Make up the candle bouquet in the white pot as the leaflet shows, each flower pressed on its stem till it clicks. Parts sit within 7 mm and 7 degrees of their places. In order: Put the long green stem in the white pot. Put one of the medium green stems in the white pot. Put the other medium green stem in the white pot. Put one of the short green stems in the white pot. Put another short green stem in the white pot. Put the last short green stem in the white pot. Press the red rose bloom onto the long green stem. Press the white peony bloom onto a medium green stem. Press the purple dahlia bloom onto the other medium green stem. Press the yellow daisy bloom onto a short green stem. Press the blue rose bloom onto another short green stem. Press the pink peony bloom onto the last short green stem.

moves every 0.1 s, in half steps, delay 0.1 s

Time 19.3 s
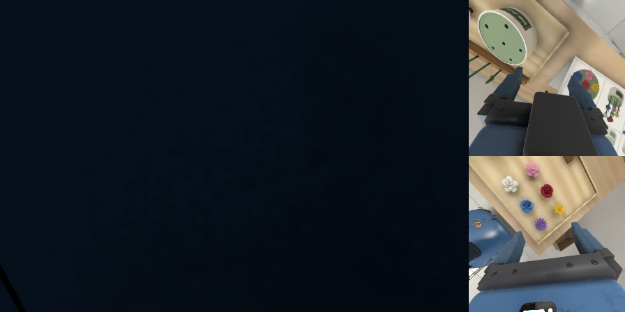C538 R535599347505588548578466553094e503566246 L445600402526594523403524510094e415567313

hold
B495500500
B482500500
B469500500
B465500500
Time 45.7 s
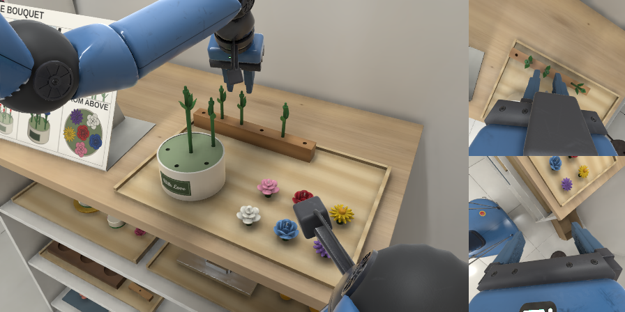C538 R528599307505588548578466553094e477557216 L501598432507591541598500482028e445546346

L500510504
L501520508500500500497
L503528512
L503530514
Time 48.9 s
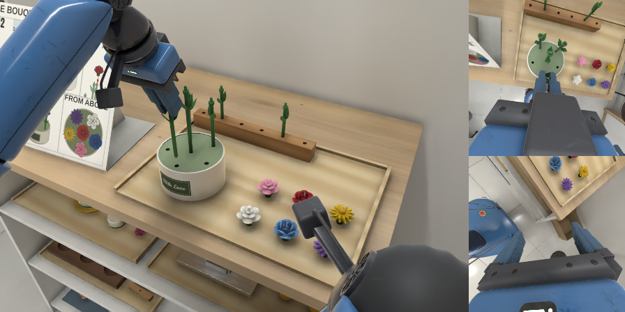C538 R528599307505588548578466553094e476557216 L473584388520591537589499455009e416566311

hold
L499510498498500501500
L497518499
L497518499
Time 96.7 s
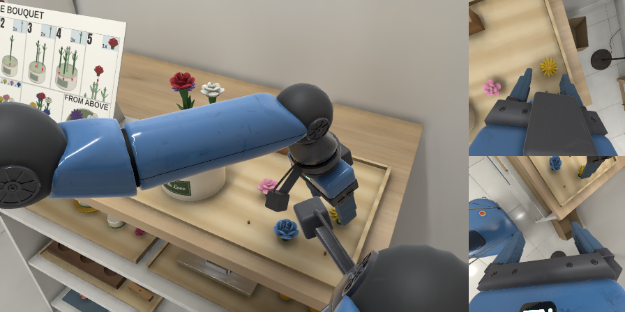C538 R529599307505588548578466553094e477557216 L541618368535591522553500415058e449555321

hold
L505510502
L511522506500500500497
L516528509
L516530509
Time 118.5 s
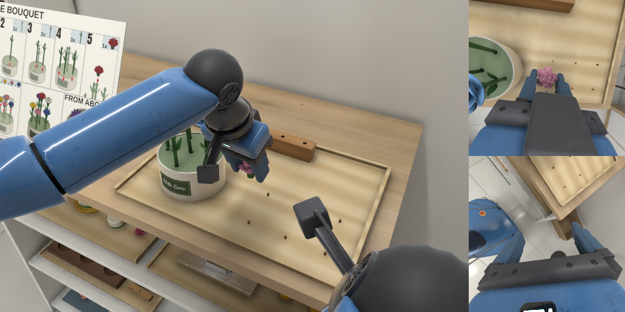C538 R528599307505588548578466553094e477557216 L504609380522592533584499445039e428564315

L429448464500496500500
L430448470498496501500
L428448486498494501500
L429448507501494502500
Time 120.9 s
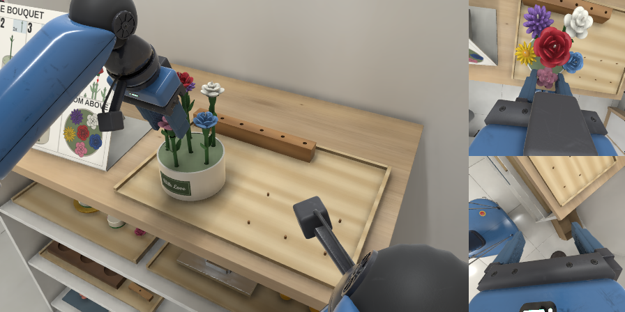C538 R528599307505588548578466553094e477557216 L472592386519591536588500453039e413567308

L499524498
L497526497
L497526499
L498524501494500502500
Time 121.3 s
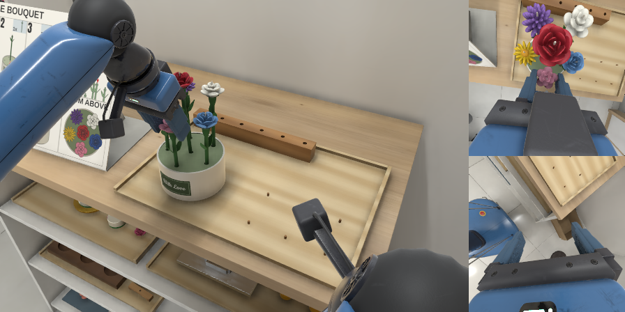C538 R528599306505587548578466553094e476557216 L472593386520590538589500453039e412567307

L497512499
L497500499
L498490501494500502500
L498484501
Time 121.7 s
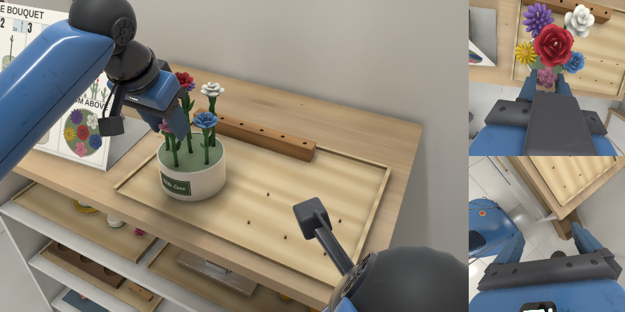C538 R528599307505588548578466553094e477557216 L472593386519591536589500454039e413567307

L499486498498500501500
hold
hold
L502498499497500499500
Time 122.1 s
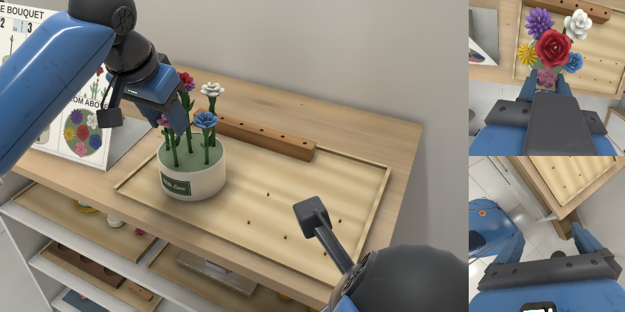C538 R528599307505588548578466553094e477557216 L472591386518592536589500454039e414567308

hold
hold
L499510498
L499516498500500500510
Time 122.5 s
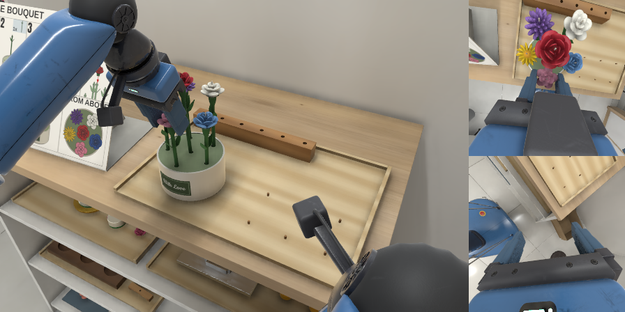C538 R528599307505588548578466553094e477557216 L472591386518592535589500454039e414566309

L501512497500500500508
hold
hold
hold
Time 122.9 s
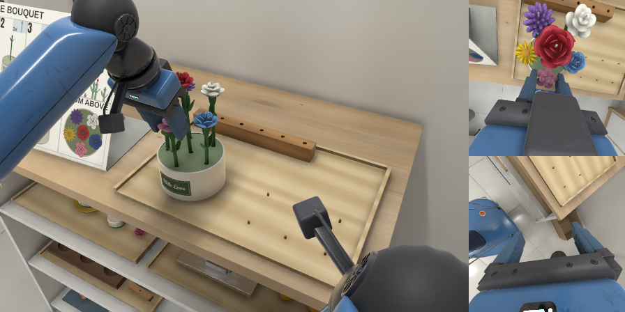C538 R528599307505588548578466553094e477557216 L472593386518592535589501454041e413567308

hold
hold
hold
hold
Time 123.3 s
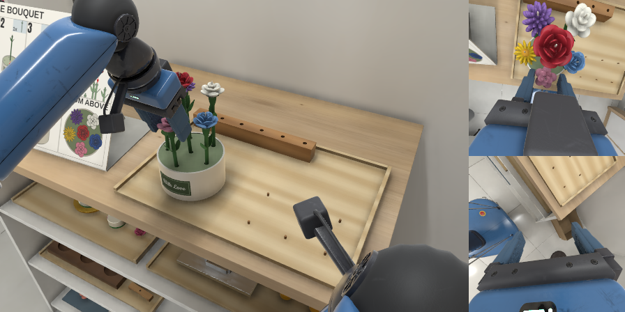C538 R528599307505588548578466553094e477557216 L472593386518592535589500454047e413567308

L496484495
L493468488500500500506
L488456475502500499500
L481452462503500497521
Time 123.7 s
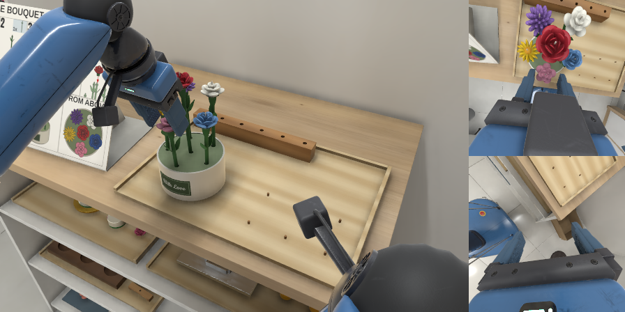C538 R528599307505588548578466553094e477557216 L471588384518592535589500454047e413567308

L474458450507500495500
L469468444509500496527
L474478452507500497500
L482486466506500498500
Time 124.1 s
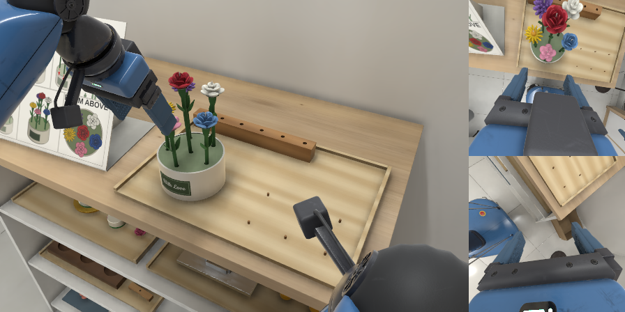C538 R528599307505588548578466553094e477557216 L465580373521589540589500454075e406567300

L491494484
hold
hold
L500500500
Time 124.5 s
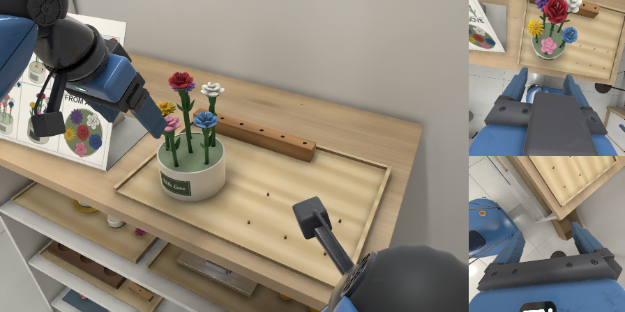C538 R528599307505588548578466553094e476557216 L464578370522588542589500453075e402567296

hold
hold
hold
hold
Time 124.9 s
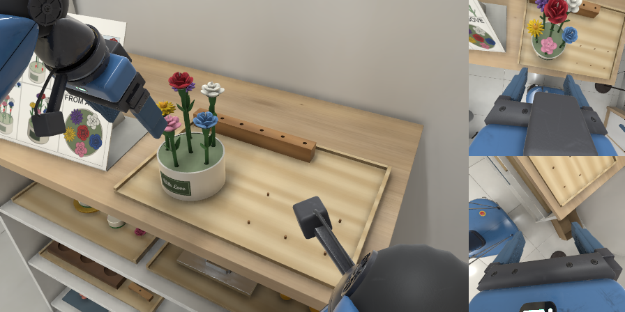C538 R528599307505588548578466553094e477557216 L463578370522588542589500454075e402567296

hold
hold
hold
hold
hold
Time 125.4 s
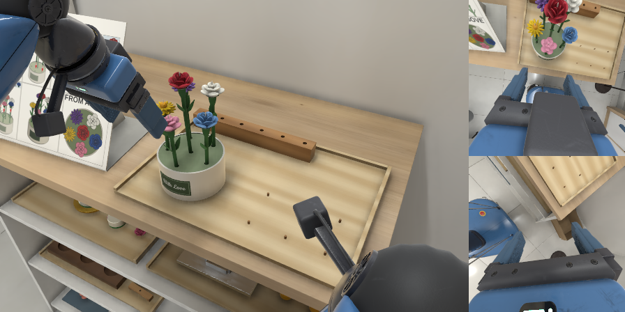C538 R528599307505588548578466553094e477557216 L464578370522588542589500454075e402567296

hold
hold
hold
hold
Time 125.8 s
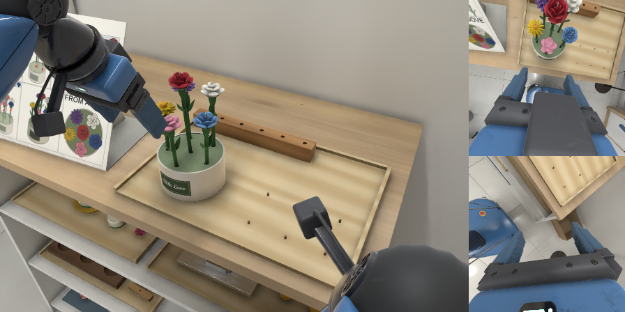C538 R528599307505588548578466553094e477557216 L463578370522588542589500454075e402567296

done
